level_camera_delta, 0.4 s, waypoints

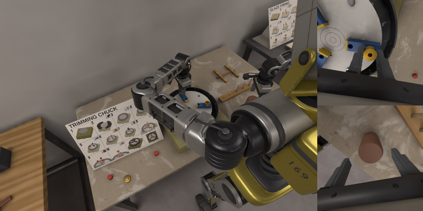R 444 763 579, 0 100 0, 8 0 100, 84. L 46 706 607, -1 100 0, -36 0 93, 26. Base. Camera 895, -10 80 59, 99 12 0

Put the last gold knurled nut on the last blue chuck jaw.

L501505500500500499474 B500500500
